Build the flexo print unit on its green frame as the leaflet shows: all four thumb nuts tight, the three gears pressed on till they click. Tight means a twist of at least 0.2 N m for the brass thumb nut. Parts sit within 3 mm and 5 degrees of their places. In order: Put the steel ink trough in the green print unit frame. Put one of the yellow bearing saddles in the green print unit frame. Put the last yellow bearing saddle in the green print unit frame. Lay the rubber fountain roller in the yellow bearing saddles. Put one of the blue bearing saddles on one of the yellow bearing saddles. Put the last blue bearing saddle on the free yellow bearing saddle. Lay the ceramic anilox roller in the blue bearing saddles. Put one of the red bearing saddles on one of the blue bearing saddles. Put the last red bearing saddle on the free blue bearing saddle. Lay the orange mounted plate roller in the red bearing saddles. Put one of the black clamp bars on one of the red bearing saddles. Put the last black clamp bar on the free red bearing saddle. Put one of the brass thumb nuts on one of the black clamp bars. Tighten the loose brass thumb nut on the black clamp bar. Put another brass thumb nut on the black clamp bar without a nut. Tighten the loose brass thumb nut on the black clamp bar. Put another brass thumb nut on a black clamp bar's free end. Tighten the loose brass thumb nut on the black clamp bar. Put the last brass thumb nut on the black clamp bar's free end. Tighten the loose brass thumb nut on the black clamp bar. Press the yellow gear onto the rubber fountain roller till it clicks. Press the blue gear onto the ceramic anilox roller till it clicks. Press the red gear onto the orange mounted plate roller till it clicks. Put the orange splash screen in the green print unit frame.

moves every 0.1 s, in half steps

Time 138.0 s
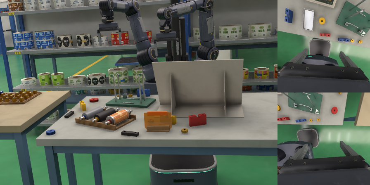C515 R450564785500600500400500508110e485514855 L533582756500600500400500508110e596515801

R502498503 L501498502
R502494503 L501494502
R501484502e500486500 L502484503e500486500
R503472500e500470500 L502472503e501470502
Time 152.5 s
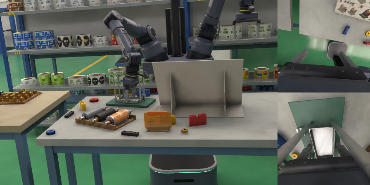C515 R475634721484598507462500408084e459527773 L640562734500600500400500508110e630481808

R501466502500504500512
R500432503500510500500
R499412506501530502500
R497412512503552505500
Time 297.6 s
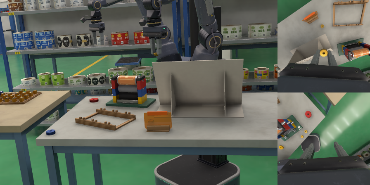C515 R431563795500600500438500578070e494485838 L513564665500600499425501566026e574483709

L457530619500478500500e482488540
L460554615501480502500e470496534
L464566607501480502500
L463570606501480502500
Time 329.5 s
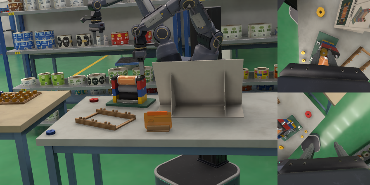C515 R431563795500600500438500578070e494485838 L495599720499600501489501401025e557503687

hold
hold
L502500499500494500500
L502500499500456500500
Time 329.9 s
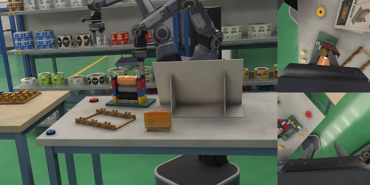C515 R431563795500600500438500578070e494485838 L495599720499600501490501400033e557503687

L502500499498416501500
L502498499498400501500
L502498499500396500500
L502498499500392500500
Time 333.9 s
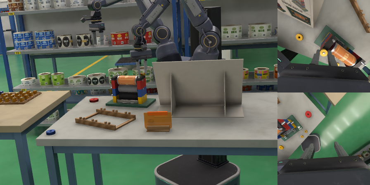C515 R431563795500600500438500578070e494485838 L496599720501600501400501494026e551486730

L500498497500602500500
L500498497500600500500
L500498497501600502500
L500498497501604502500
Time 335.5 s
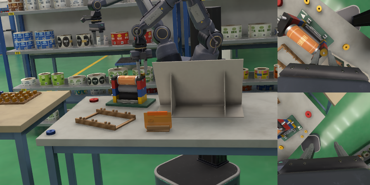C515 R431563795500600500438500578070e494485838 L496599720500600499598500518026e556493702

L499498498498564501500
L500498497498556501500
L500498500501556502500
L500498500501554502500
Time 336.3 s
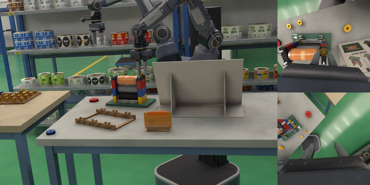C515 R431563795500600500438500578070e494485838 L495599719500600500588500452026e556497696

L503498500500524500500
L503498500500542500500
L503500500501532502500
hold
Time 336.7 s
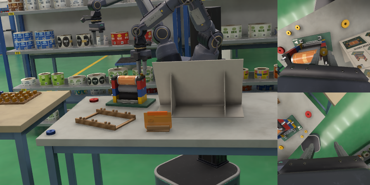C515 R431563795500600500438500578070e494485838 L495599720499600500577501436026e556498694

L503500500500502500500
hold
hold
L503500500500522500500
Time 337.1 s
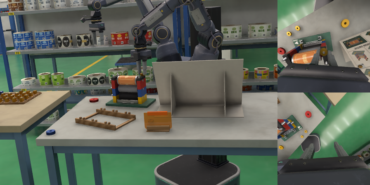C515 R431563795500600500438500578070e494485838 L495599720499600500575501434026e557498694

L503500500500542500500
L503500500500548500500
L503500500500548500500
L502498499500550500500
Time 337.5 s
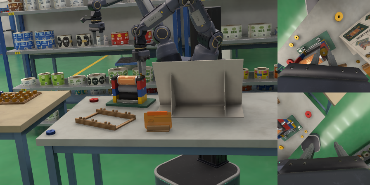C515 R431563795500600500438500578070e494485838 L495599720499600500548500412026e557500692

L502498499500548500500
L504498499500530500500
L504500499
hold
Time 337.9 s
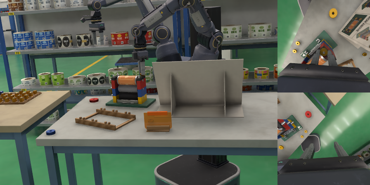C515 R431563795500600500438500578070e494485838 L495599720499600500531501405026e557501690

hold
L504500499500500500514
L504500499500500500506
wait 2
L502498499500478500500
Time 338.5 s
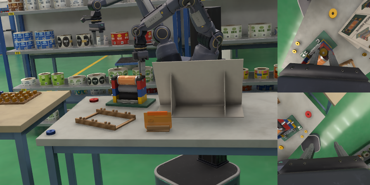C515 R431563795500600500438500578070e494485838 L495600720499600500531501405032e557501690

L502498499500440500500
L501498502498412501500
L501498502498402501500
L503498500500402500500
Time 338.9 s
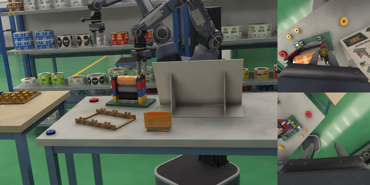C515 R431563795500600500438500578070e494485838 L495599720499600499577500436032e556498695

L503498500501402502500
L503498500498404501500
L503498500498402501500
L503498500500400500500
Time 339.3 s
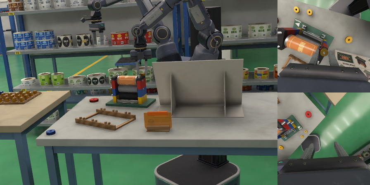C515 R431563795500600500438500578070e494485838 L495599720499600499600501505032e556494701

L503500500500402500500
L502500499500402500500
L503498500500402500500
L503498500500404500500
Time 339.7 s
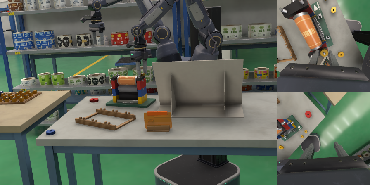C515 R431563795500600500438500578070e494485838 L495599720500600499571500571032e555491707

L503498500500404500500
L503498500500424500500
L504498499500462500500
L504500499
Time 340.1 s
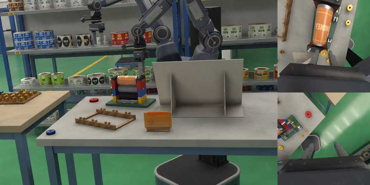C515 R431563795500600500438500578070e494485838 L495599720501600499526500597032e554490711

L503500500500500500500
L503500500500500500468
hold
hold
hold
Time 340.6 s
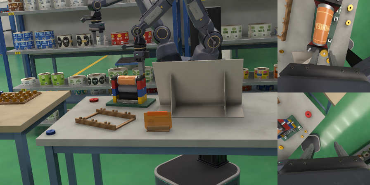C515 R431563795500600500438500578070e494485838 L495599720501600500526500597028e554490711

hold
hold
L502498496498510501500
L502498496498528501500
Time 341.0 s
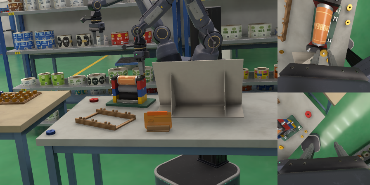C515 R431563795500600500438500578070e494485838 L495599720501600499528500596026e554490711

L502498496500540500500
L502498496500544500500
L502498496498544501500
L502498496498546501500
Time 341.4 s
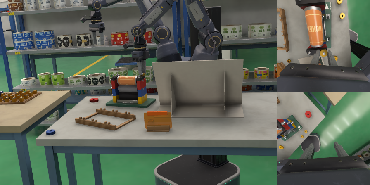C515 R431563795500600500438500578070e494485838 L496599720501600499555500583026e554490709

L502498496500536500500
L500498497500520500500
hold
hold
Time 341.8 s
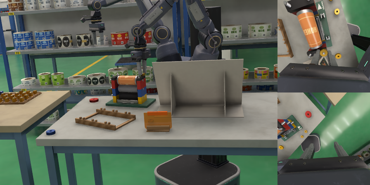C515 R431563795500600500438500578070e494485838 L496599720501600499568500573026e555491707

L500498497500524503500
L500498497500546503500
L500500497498554501500
L500500497500550500500
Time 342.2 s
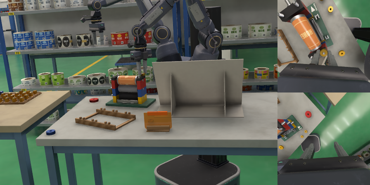C515 R431563795500600500438500578070e494485838 L496599720500600499584500554026e555492705

L500500497500532500500
L500498497498514501500
hold
hold
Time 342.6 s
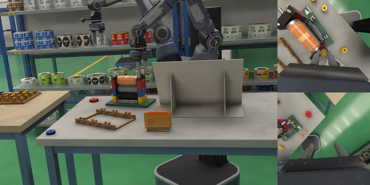C515 R431563795500600500438500578070e494485838 L496599720501600499591500541026e555492704

L500498497501516502500
L500498497501528502500
L499498498498532501500
L499500498498532501500
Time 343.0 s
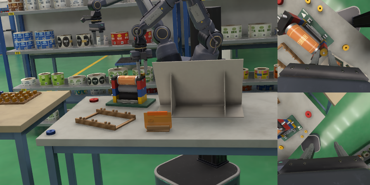C515 R431563795500600500438500578070e494485838 L496599720500600499596500527026e555493703

L499500498501520502500
L499500498501508502500
hold
hold
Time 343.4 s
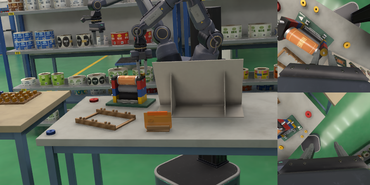C515 R431563795500600500438500578070e494485838 L496599720500600500598500518026e555494702

L499498498498520501500
L499498498498542501500
L499500498501548502500
L500500500501550502500
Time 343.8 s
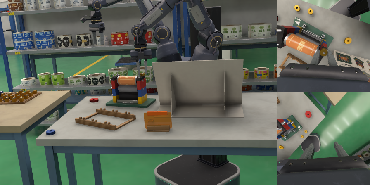C515 R431563795500600500438500578070e494485838 L496599720500600499600500496026e556495700

L500498500500552503500
L500498500498550501500
L500498500500532500500
hold
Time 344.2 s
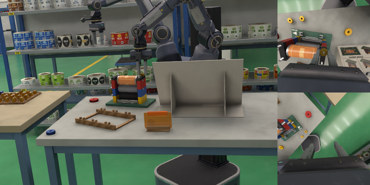C515 R431563795500600500438500578070e494485838 L495599719500600499593500464026e556496697

hold
L501498502501520502500
L501498502501540502500
L502500499500548500500
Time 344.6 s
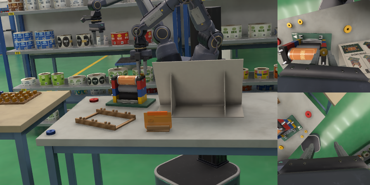C515 R431563795500600500438500578070e494485838 L495599720499600500587500451026e556497696

L502500499500550500500
L503500500500552500500
L503500500500546500500
L503500500500528500500
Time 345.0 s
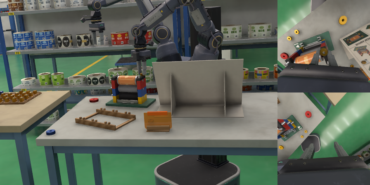C515 R431563795500600500438500578070e494485838 L495599720499600500564500423026e556499693

hold
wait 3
L504500499500500500514
L504500499500500500506
hold
